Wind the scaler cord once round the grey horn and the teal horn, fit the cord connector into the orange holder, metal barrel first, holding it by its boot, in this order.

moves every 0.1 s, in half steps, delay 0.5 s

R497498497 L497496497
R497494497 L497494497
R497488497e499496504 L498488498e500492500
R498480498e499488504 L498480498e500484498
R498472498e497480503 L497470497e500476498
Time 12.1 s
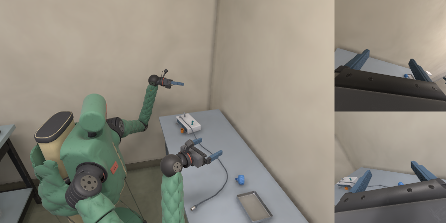C531 R544654429581507558558493419110e489753327 L526657604597507475480458412110e433769641

R497466497e500472502 L497464497e500470498
R497456497e502464502 L496456499e500460500
R496448499e503456503 L496448499e499452504
R498442500e507450504 L497440497e501444506
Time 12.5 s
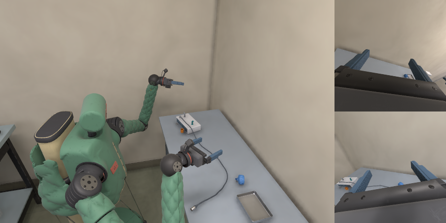C531 R544652429581507558558493419110e489751327 L526655604597507475480457412110e433767641

R497446497e503454503 L498444498e503448505
R497452497e502460502 L498450498e502456500
R497454497e499462504 L497454497e500460498
R498456498e499462504 L497454497e498460498
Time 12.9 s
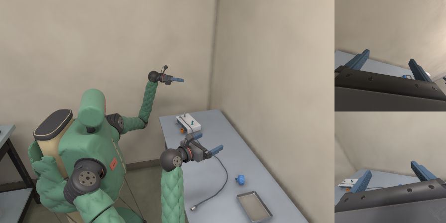C531 R544645429581507558558493419110e489746327 L526648604597507475480457412110e434762641

R498452498e500460502 L497452497e500456500
R497456497e500464502 L497454497e500460500
R497456497e499464504 L497456497e500460498
R497456497e499464504 L496454499e500460498
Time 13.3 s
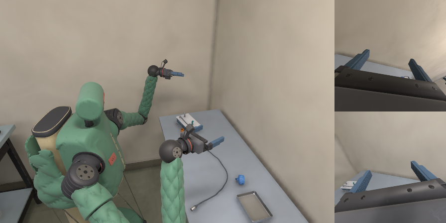C531 R544634429581507558558493419110e490733327 L526636604597507475480457412110e434749642

R497452497e501458504 L496450499e500454500
R497452497e500460502 L497450497e500454500
R497452497e500458502 L498450498e500454500
R497454497e499460504 L498454498e500458498
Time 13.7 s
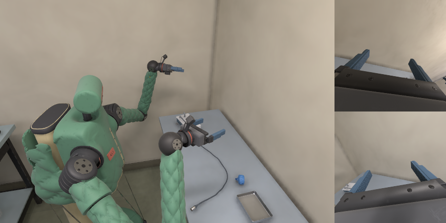C531 R544626429581507558558493419110e490726327 L526628604597507475480457412110e434742642

R498452498e501458504 L497450497e500456500
R498454498e499462504 L497454497e500458498
R497454497e499460504 L497452497e500456500
R497452497e501460504 L497452497e500456500
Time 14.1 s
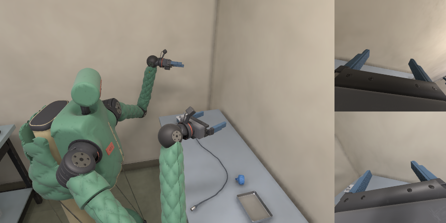C531 R544616429581507558558493419110e490715327 L526618604597507475480457412110e434731642

R497450497e501458504 L497450497e500454502
R497452497e501460504 L497452497e500456500
R497454497e500462502 L497454497e500458498
R497454497e499460504 L497452497e500456500
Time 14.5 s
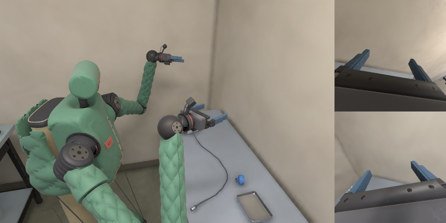C531 R544608429581507558558493419110e490708327 L526610604597507475480457412110e434724642

R497454497e499460504 L497452497e500456500
R497452497e501458504 L497450497e500454500
R497452497e501460504 L497452497e500456498
R497452497e501460504 L496450499e500454500
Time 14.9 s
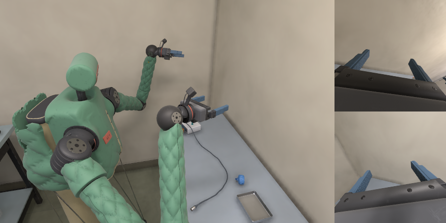C531 R544597429581507558558493419110e490696327 L526600604597507475480457412110e434712642

R497454497e499462504 L496454499e500458498
R497460497e495466503 L497458497e499464496
R497468497e493474503 L497468495e498472491
R497478497e495484503 L497476497e499480496
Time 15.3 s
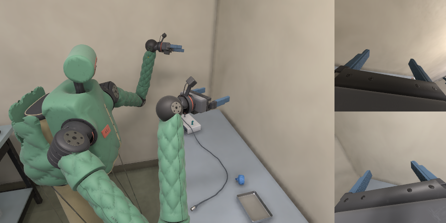C531 R544588429581507558558493419110e490687327 L526590604597507475480457412110e434703642

R497488497e499494504
Re503500505
L498494498
hold
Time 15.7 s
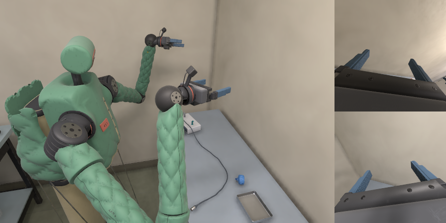C531 R544581429581507558558493419110e489680327 L526583604597507475480457412110e434697641

R497494497
hold
B497498502
B487491509
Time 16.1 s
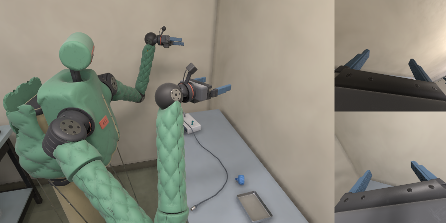C531 R544579429581507558558493419110e488678327 L526582604597507475480457412110e433694640

B474482517
B463475524
B457470528
B455468530
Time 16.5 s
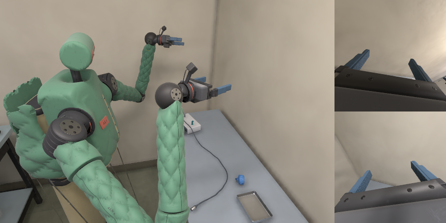C531 R544579429581508558558493419110e488678327 L525582604597507475481457412110e433694640

B459471528
B468478521
B481487512
hold
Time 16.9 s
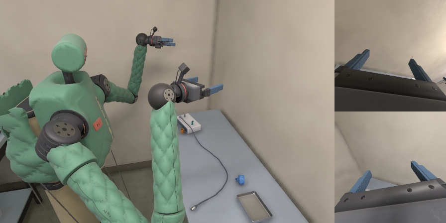C531 R534579431578507562562493422110e485677325 L507582605598507480485457411110e417694637

hold
hold
hold
hold
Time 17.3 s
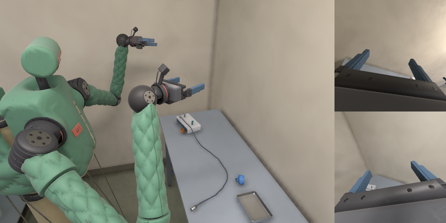C531 R520578430574507567568493427110e479678324 L480580602599507487491458410110e387694628

hold
hold
hold
hold
